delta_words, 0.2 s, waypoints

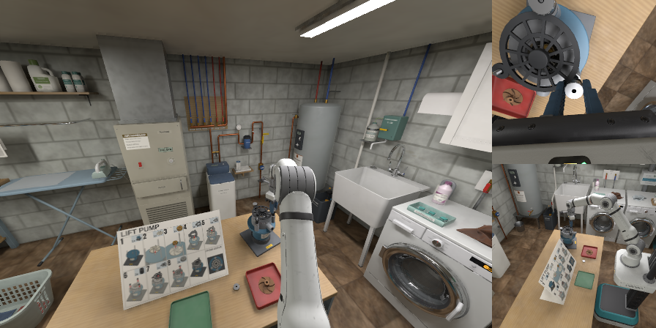R 149 569 720, -1 100 1, 65 -1 76, 25. Base. Camera 780, 0 39 92, 100 0 0

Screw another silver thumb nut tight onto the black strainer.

R right 1 down 2 near 2 tipnear 1 cw 29 close 25 B500500500
